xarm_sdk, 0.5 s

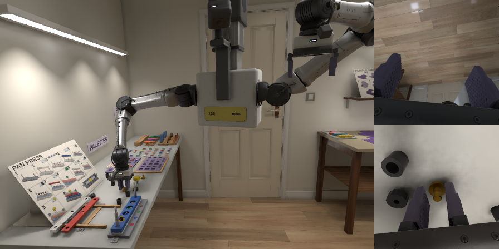R 304 -496 807, 0 0 -100, 36 -93 0, 26. L 342 336 1348, 0 0 -100, 0 -100 0, 94. Base. Camera 1069 288 1333, -88 -44 -19, -44 90 -5
right.set_servo_cartesian([303.7, -495.7, 807.3, -179.9, 0.0, 21.0])
right.set_gripper_position(235)
left.set_servo_cartesian([341.5, 336.2, 1347.7, -180.0, 0.0, 0.1])
left.set_gripper_position(850)
base.move(0.0, 0.0, 0.0)

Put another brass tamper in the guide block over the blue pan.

right.set_servo_cartesian([305.0, -495.6, 804.8, -180.0, -0.2, 21.0])
right.set_gripper_position(72)
left.set_servo_cartesian([341.7, 336.2, 1347.5, -180.0, 0.0, 0.1])
